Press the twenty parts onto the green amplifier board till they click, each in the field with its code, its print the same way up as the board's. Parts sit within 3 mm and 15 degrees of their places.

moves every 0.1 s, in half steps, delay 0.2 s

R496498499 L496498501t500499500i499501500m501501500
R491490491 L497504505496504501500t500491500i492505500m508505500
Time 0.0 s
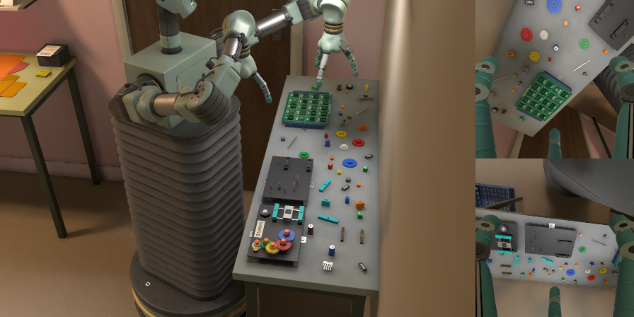C536 R496715618500600500556500583142t500418647i571541647m429541647e474681557 L570721667500600500444500417142t500582647i571459647m429459647e558686731

R478478477 L498516510490510499500t500488500i490506500m510506500
R459472454 L499534518484516500500t500489500i490505500m510505500
R439476428 L500554526478522499500t500492500i491505500m509505500
R421486407 L501568532473526498500t500494500i490505500m510505500
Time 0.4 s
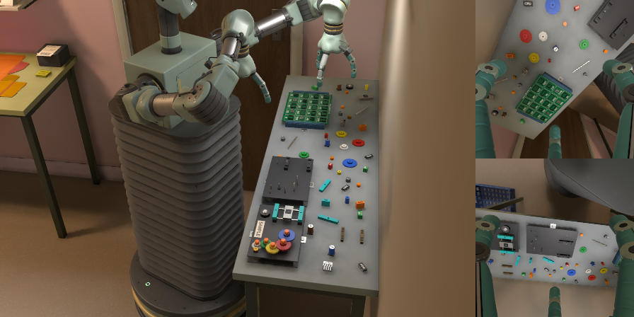C536 R495713616500600500556500583142t500418647i571541647m429541647e473681556 L571723667499600497441497419128t500572647i563464647m438464647e558687733

R413494394 L501578534469530496500t500495500i490506500m510506500
R409498388 L501582536467532497500t500495500i497502500m503502500
R407498389 L501586536467532495500t500493500i496502500m504502500
R407498389 L502584538467532493500t500492500i497502500m503502500
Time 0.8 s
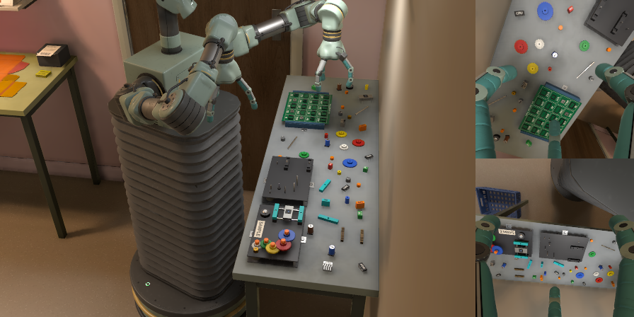C536 R483711601500600500556500583142t500418647i571541647m429541647e459680545 L571734672499598482430487430107t500564647i552470647m448470647e556699744

R409498388e327504449 L502584538466530491500t500500501i493504500m507504500
R407498389e320506462 L501578534468528491500t500490500i480512498m520512498
R408498386 L502570530470524490500t500498500i500500499m500500499
R406498387 L502560524476520491500t500490499i492505499m508505499
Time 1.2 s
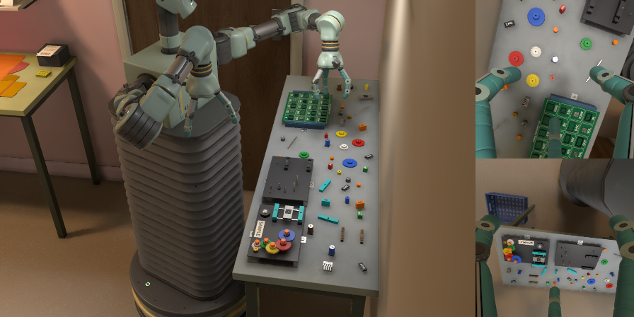C536 R466711581500600500556500583142t500418647i571541647m429541647e425682532 L572750678497593462417477450090t500558648i544475647m456475647e545712763

R408500386e335516504 L501548518481518493500t500503499i510494500m490494500
R409500388e343514517 L500534512487512494500
R411500388e354514526
R411498390 L498506502496502499500
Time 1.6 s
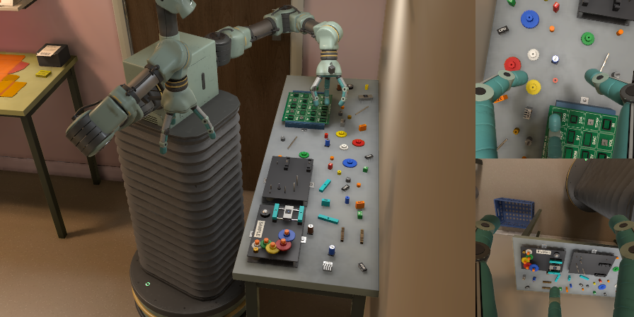C536 R453711564500600501557499582142t500418647i571541647m429541647e404684531 L572759681496588452411475461085t500553647i543475646m457475646e540714770

R411498392
R418498399
R428500412
R450500435
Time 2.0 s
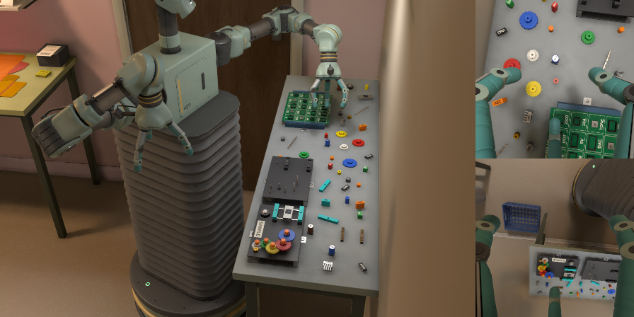C536 R439712546500600501556499583142t500418647i571541647m429541647e381687535 L572760682497587450410475463096t500556646i548472646m452472646e538714771

R470500464
R488498486
L500498502
hold
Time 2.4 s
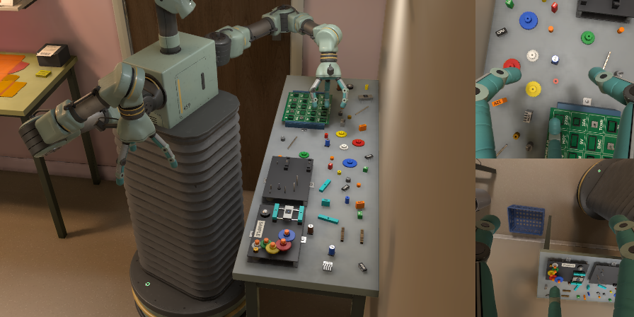C536 R431712536500600501556499583142t500418647i571541647m429541647e371689539 L572760681497587450410475463096t500556646i548472646m452472646e538714771

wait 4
L496496503
hold
hold
hold
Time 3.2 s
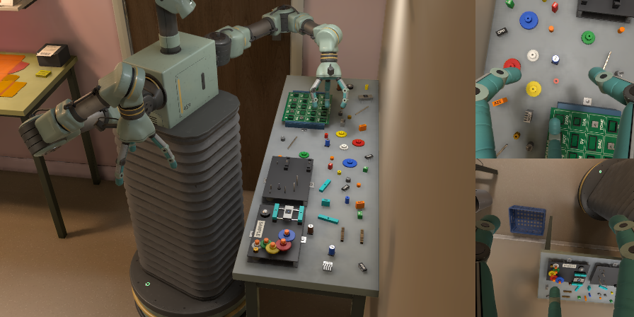C536 R431712536500600500556500583142t500418647i571541647m429541647e371689539 L572760681497587450410475463096t500556646i548472646m452472646e538714771

hold
B499502507
B496507522
B492512541
L499498508 B489516554
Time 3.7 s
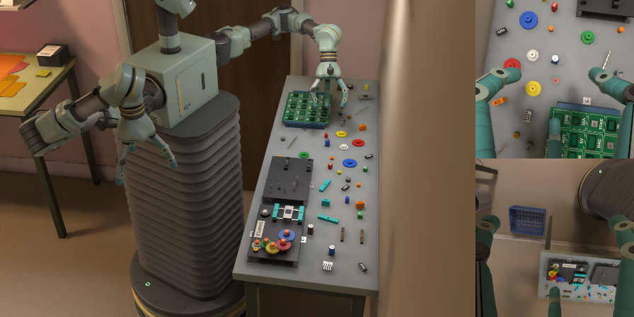C536 R432712536500600500556500583142t500418647i571541647m429541647e372689539 L572760682497587450411475463096t500556646i548472646m452472646e538714772

B489517558
B490515552
B493511537
B496505518
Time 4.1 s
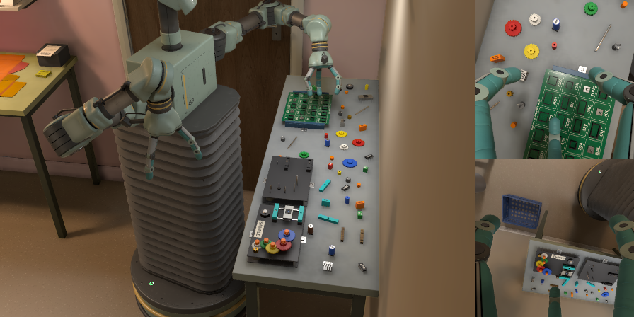C536 R450712544500600500544500590142t500418647i571541647m429541647e390689538 L569760708504587450417475451096t500556646i548472646m452472646e522714792

hold
hold
hold
hold
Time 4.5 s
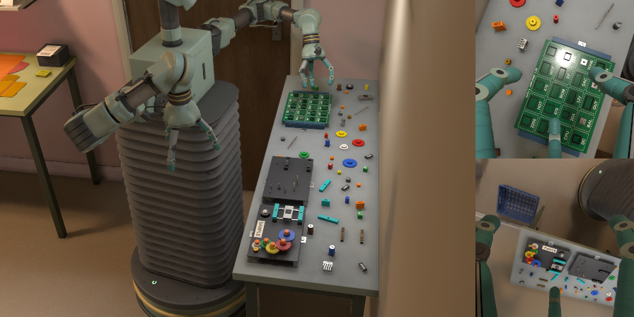C536 R458712549500600500538500593142t500418647i571541647m429541647e399689539 L566760721507586450420475445096t500556646i548472646m452472646e514714801

hold
hold
hold
hold
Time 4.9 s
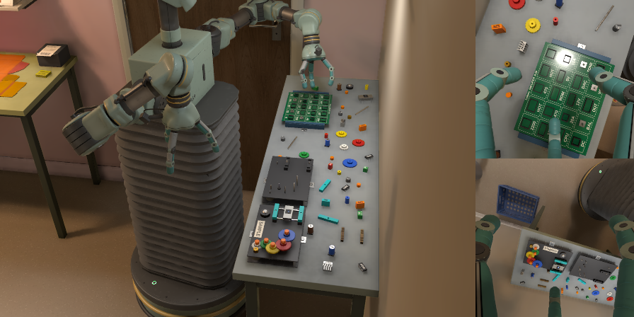C536 R458712548500600500538500592142t500418647i571541647m429541647e398689539 L566760720507587450420475445096t500556646i548472646m452472646e514714801

hold
L498474502500492500500t500490500i492505500m508505500
L499450512502486500500t500487500i489506500m511506500
L504434540502476500500t500488500i489506500m511506500
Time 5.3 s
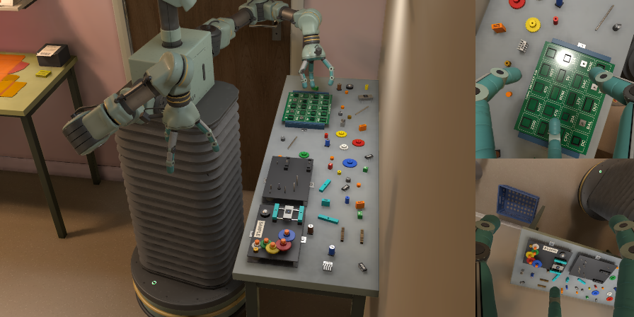C536 R458712548500600500538500592142t500418647i571541647m429541647e398689539 L566760720507587450420475445096t500556646i548472646m452472646e514714801

L508436573502470500500t500489500i490506500m510506500
L514450605502464500500t500489500i490506500m510506500
L516462623502462500500t500497500i496502500m504502500
L518472631500460500500t500488497i485509496m515509496
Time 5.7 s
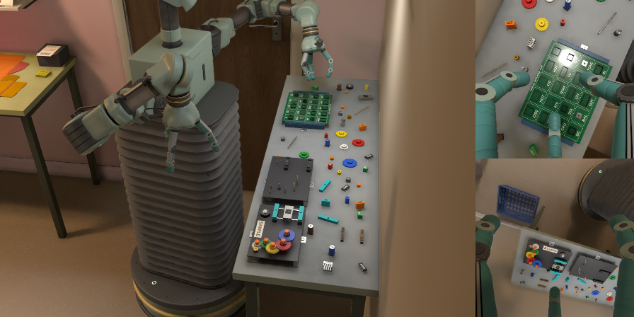C536 R458712548500600500538500592142t500418647i571541647m429541647e398689539 L567752725512587452427476437070t500542646i537478646m463478646e511712803

L518478629500462500500t500496500i497502500m503502500
L517484621500464500500t500490498i489507497m511507497
L513492607500468500500t500502502i503498502m497498502
L511504583498474498500
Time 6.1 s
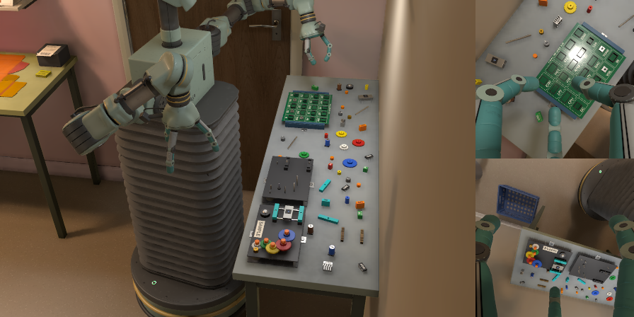C536 R458712548500600500538500592142t500418647i571541647m429541647e398689539 L570747746522587456442475422044t500531645i525485645m475485645e499711809

L506514560498478498500t500504501
L502514534
hold
hold
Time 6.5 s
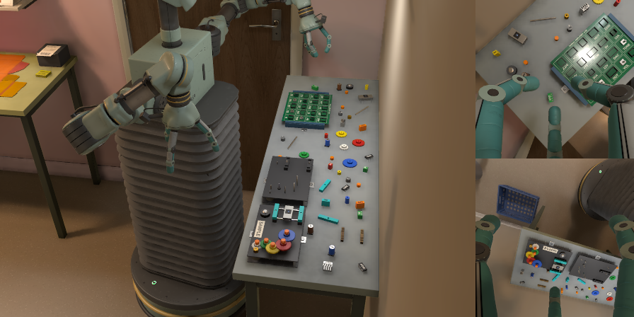C536 R458712548500600500538500592142t500418647i571541647m429541647e398689539 L573747761529587460455475414048t500533647i528484646m472484646e492710811

hold
hold
L498510502506498504500t500492500i493504500m507504500
L496526504511496511500t500489500i490506500m510506500
L496548506519494519500t500498500i497502499m503502499
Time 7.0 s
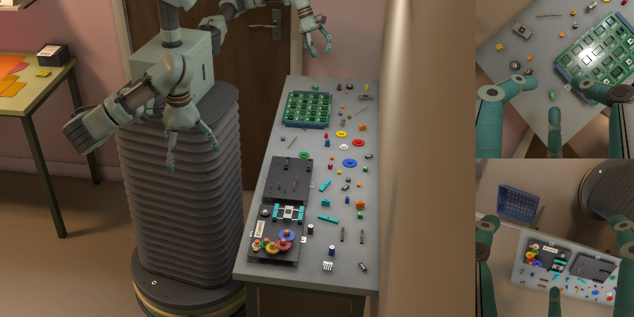C536 R458712548500600500538500592142t500418647i571541647m429541647e399689539 L573748763531587460458475413050t500533646i528484647m472484647e490710812

L496562508525492524500t500489496i486508494m514509494
L496572508528492526500t500498499i497502499m503502499
L495578510530490528500t500488496i486508494m514508494
L493580510532490526500t500502502i503498503m497498503
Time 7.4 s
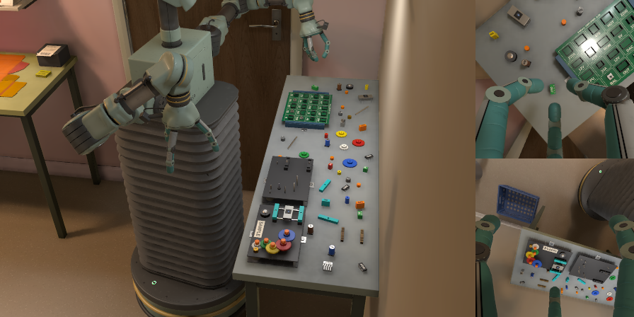C536 R458712548500600500538500592142t500418647i571541647m429541647e399689539 L572756764522593471463480409026t500522645i517490644m483490644e496710810

L493576510530490526500t500498500i497502499m504502499
L494568508529490522500t500491496i489507494m512507494
L496558508525492520500t500500501i500500501m500500501
L496550504519494515500t500504503i507496504m493496504
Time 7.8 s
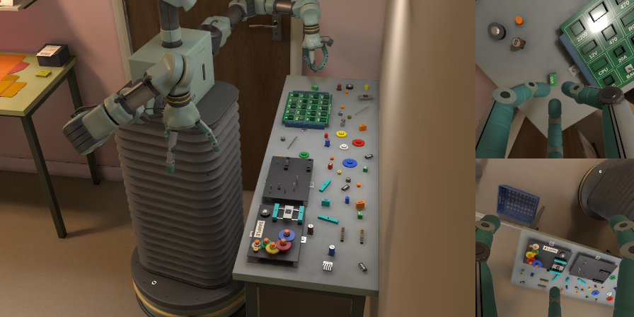C536 R458712548500600500538500592142t500418647i571541647m429541647e398689539 L571770766509599488471491405018t500519645i514492644m486492644e505713806

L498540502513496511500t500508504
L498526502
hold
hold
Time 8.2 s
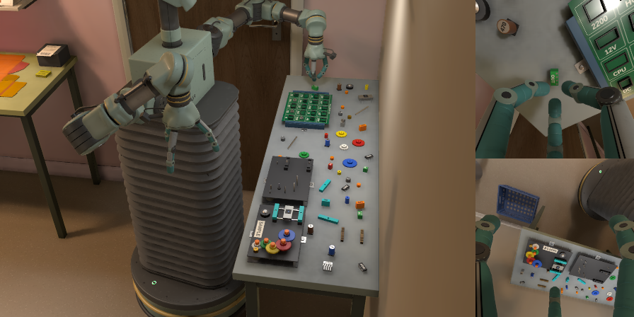C536 R458712548500600500538500592142t500418647i571541647m429541647e398689539 L571777767501600499474499403022t500520646i516491646m485491646e509715804

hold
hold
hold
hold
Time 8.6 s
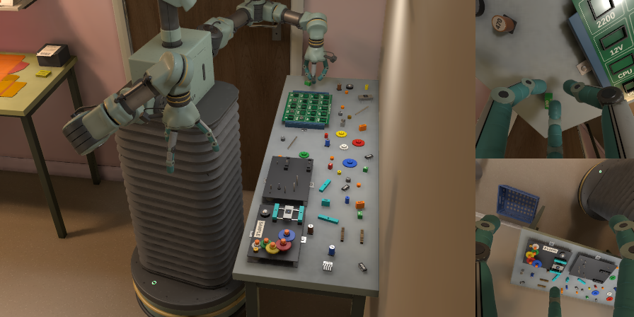C536 R458712548500600500538500592142t500418647i571541647m429541647e398689539 L571779768500600500475500403026t500521646i518490647m482490647e510715803

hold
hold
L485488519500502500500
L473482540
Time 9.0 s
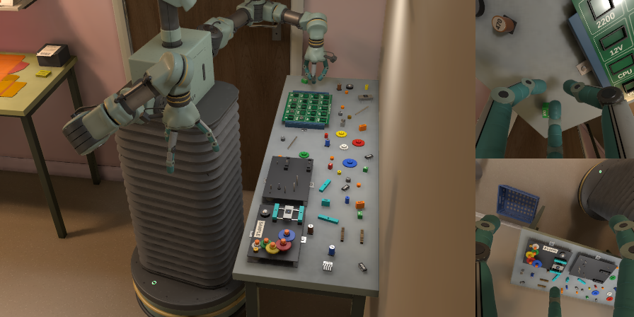C536 R458712548500600500538500592142t500418647i571541647m429541647e398689539 L571779768500600500475500403026t500521646i518490647m482490647e510715803

L458480564500504500500
L454486571
L460500560500504500500
L473514542
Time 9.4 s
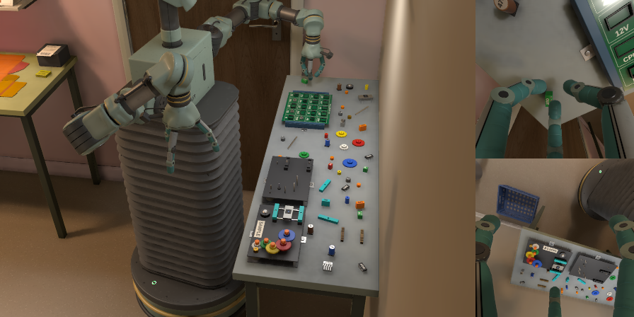C536 R458712548500600500538500592142t500418647i571541647m429541647e398689539 L567777774500600500473500404026t500521646i518490647m482490647e505714806

L485516521
hold
hold
hold
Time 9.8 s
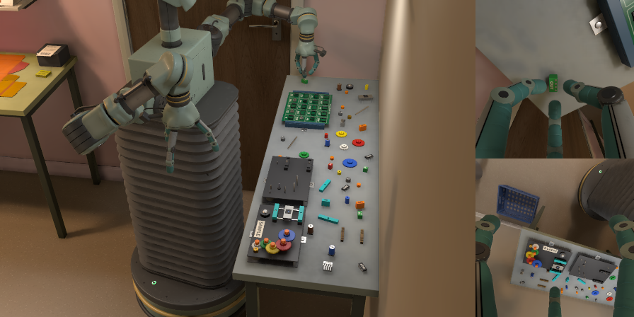C536 R458712548500600500538500592142t500418647i571541647m429541647e398689539 L562779781500600500472500404026t500521646i518490647m482490647e498711809

hold
L494514508502502500500
L489528513502504500500
L489538513
L491536509
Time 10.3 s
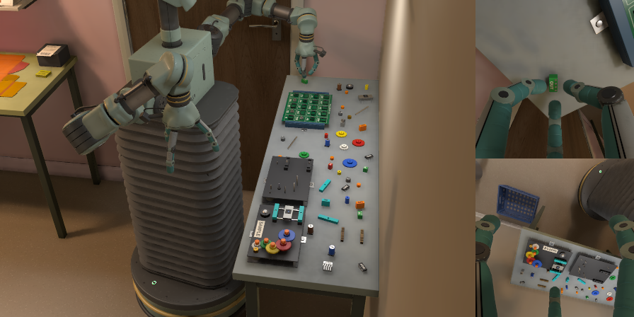C536 R458712548500600500538500592142t500418647i571541647m429541647e398689539 L562780781500600500472500404026t500521646i518490647m482490647e498711809

L496528504
L498520502
L498512500
hold
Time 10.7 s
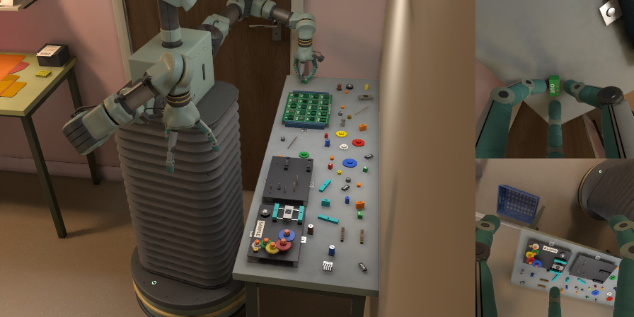C536 R458712548500600500538500592142t500418647i571541647m429541647e398689539 L561786783500600501470501405026t500521646i518490647m482490647e498711809

hold
Lt500496500i496502500m504502500
Lt500495500m505502500
Li495503500m505503500
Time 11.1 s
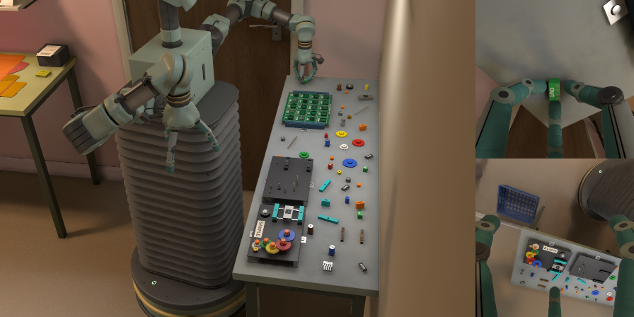C536 R458712548500600500538500592142t500418647i571541647m429541647e398689539 L561788783500600501470501405026t500521646i518490647m482490647e498711809

Lt500495500i495503500m505503500
Lt500495500i495503500m505503500
Lt500499500i498501499m502501499
Lt500497498i494503496m506503496
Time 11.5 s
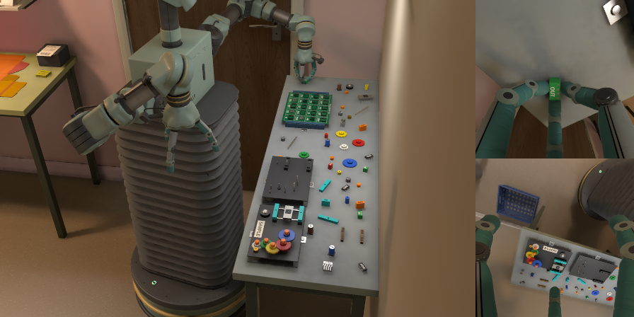C536 R458712548500600500538500592142t500418647i571541647m429541647e398689539 L561788783500600501470501405017t500516647i514492647m486492647e498711809

Lt500495497i492505495m508505495
L498496500m507504496
L498488500i493504497
L498478500
